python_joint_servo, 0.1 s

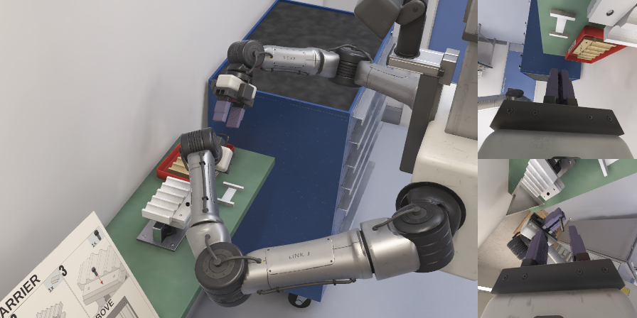R joints 76 36 -63 92 -72 73 -99, 569 -84 245, -2 71 -70, -50 -62 -61, 38. L joints 69 26 -66 94 90 -69 150, 553 -2 171, 2 -65 -76, 100 1 2, 4. Torso joints 358. Base. Camera 24 1215 1205, 29 -74 -61, -92 -39 3
right.servo_j([1.320, 0.626, -1.101, 1.598, -1.264, 1.274, -1.735])
right.gripper.move(0.038)
left.servo_j([1.212, 0.459, -1.148, 1.640, 1.579, -1.196, 2.623])
left.gripper.move(0.004)
torso.move(0.358)
base.move(0.000, 0.000, 0.000)

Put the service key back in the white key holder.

right.servo_j([1.334, 0.689, -1.082, 1.595, -1.213, 1.318, -1.780])
right.gripper.move(0.059)
left.servo_j([1.254, 0.421, -1.264, 1.651, 1.421, -1.262, 2.694])
left.gripper.move(0.000)
